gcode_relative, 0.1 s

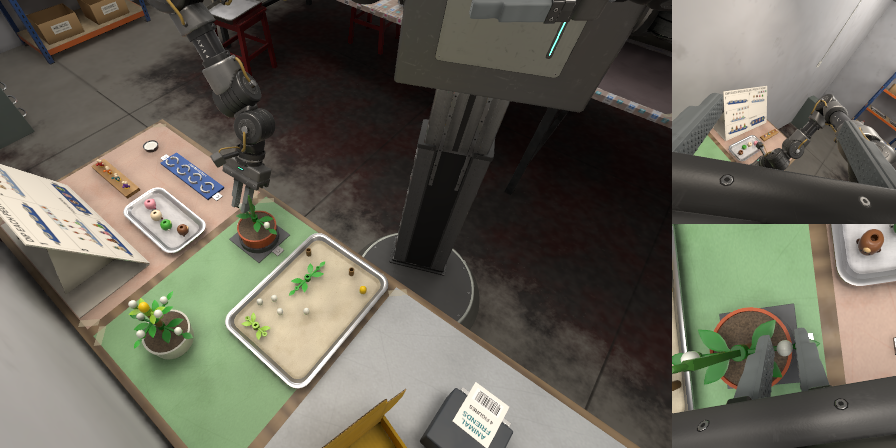R 290 -501 104, 44 -16 -88, -32 -95 0, 21. L 325 -76 693, 14 -99 -7, -95 -16 27, 110. Camera 827 -96 865, -57 -16 -80, -28 96 0

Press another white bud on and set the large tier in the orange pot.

T1 G91 G1 X0.1 Y-0.1 Z3.4 A0.0 B0.0 C0.0 S28.3
